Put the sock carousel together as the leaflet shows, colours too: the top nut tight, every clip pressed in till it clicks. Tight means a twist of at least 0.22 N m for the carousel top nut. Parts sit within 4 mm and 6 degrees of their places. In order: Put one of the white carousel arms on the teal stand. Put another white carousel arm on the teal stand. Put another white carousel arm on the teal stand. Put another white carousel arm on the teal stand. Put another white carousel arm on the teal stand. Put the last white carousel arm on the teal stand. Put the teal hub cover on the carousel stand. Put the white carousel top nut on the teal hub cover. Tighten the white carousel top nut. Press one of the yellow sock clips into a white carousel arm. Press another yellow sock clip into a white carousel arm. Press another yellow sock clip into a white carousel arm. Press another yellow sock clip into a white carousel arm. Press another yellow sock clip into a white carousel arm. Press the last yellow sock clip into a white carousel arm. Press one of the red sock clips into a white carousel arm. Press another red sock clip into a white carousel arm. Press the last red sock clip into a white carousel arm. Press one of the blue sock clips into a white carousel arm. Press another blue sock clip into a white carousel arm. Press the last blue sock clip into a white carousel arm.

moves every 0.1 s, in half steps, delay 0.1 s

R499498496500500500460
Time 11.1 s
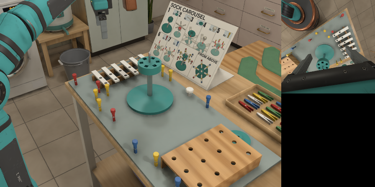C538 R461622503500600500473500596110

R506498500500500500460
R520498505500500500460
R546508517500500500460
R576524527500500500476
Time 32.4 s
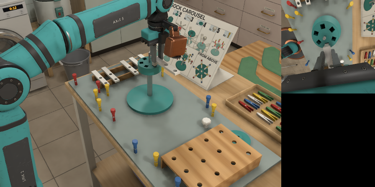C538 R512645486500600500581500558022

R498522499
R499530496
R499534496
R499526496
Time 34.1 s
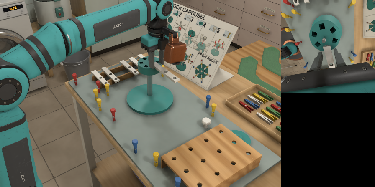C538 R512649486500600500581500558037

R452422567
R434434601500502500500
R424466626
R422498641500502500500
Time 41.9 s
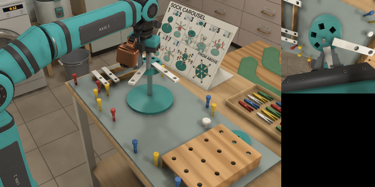C538 R500651485500600501591500458022

hold
hold
hold
R498490499
R498476499
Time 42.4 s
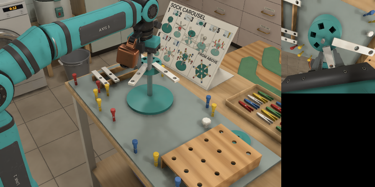C538 R500652485500600500591500458032

R489460505500496500500
R472452520500488500500
R448460545500476500505
R421478575500464500500
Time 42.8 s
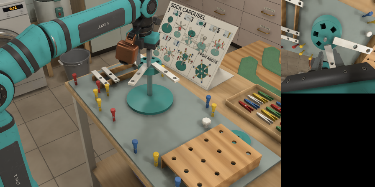C538 R498646487500600500592500461035

R403504601500452500500
R395526617500446500500
R397544625501442502500
R402558628501440502500
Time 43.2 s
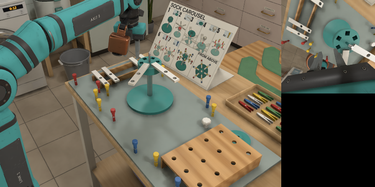C538 R486646500501600500598499481037

R406568627501438502500
R408576626502438501500
R411582623502438501500
R414590620502440499500
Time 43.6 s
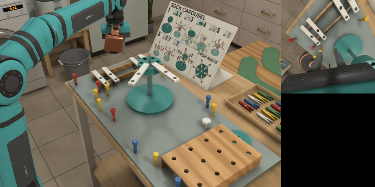C538 R469658523500600500598500518037

R420598612502442499500
R426602601500448500500
R442594578501458502500
R462578550501472502500
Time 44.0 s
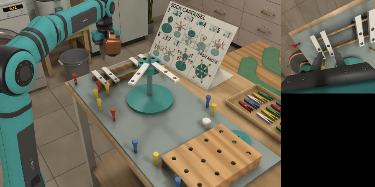C538 R457673540500600499588500547037

R480554524
R490528509502494499500
hold
R498502499
